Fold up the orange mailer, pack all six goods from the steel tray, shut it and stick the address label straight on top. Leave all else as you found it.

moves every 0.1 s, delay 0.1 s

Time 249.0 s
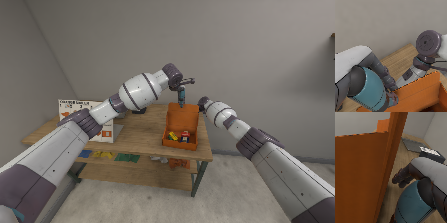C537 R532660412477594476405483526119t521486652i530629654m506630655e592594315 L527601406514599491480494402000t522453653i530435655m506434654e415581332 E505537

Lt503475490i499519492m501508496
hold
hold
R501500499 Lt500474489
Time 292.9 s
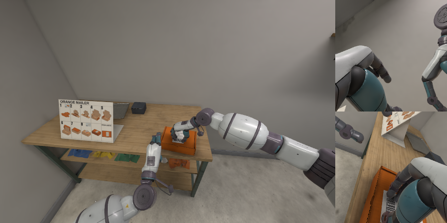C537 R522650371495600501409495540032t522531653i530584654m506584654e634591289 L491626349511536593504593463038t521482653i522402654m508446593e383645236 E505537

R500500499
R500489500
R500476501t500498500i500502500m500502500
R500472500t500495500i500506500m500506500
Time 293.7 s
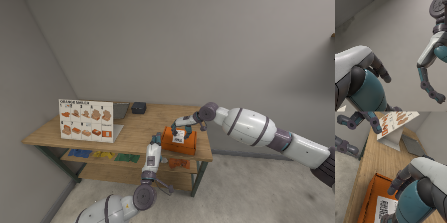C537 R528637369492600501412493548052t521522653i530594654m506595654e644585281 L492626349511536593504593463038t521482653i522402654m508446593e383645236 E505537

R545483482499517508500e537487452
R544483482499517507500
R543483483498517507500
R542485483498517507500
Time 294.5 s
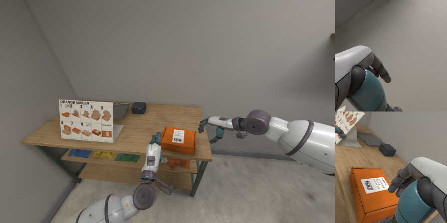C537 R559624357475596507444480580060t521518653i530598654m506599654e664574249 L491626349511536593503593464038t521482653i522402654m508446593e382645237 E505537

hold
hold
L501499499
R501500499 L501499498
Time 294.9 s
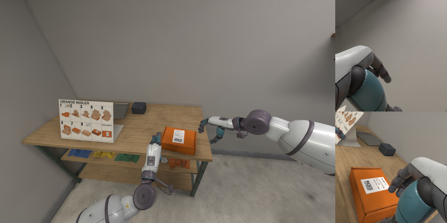C537 R559624356475597506444480580060t521518653i530598654m506599654e665574248 L491626349511536593504593463038t521482653i522402654m508446593e383645237 E505537

L500499498
hold
R500500500
hold
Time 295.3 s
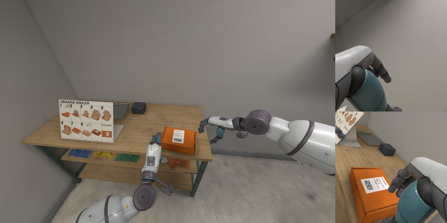C537 R559624356475597506444481580060t521518653i530598654m506599654e665574248 L492626349511536593504593463038t521482653i522402654m508446593e383645236 E505537

hold
hold
hold
hold
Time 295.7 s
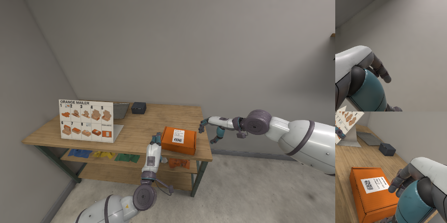C537 R559624356475597506444480580060t521518653i530598654m506599654e665574248 L491626349511536593504593463038t521482653i522402654m508446593e382645236 E505537

hold
hold
hold
hold
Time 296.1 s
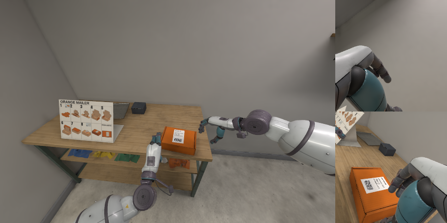C537 R560624356475597506444480580060t521518653i530598654m506599654e665574248 L491626349511536593504593463038t521482653i522402654m508446593e383645236 E505537

done
